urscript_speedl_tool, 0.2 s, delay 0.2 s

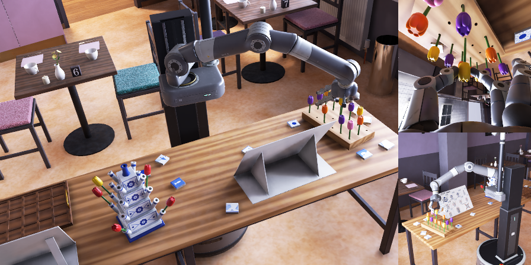R 571 1109 1634, 15 85 51, -96 0 29, 22, tips 0 -24 176, 30 108 169, 0 21 178, -30 109 169. Base. Camera 1296, -6 60 80, 99 10 0

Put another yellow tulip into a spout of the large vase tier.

speedl(in_tool([0.001, 0.000, -0.003, 0.00, 0.00, 0.00]), a=5)
rq_move(242)
set_thumb([0.000, 0.000, 0.000])
set_index([0.000, -0.007, 0.002])
set_middle([0.000, 0.000, 0.000])
set_ring([0.000, 0.000, 0.000])
set_base([0.000, 0.000, 0.00])
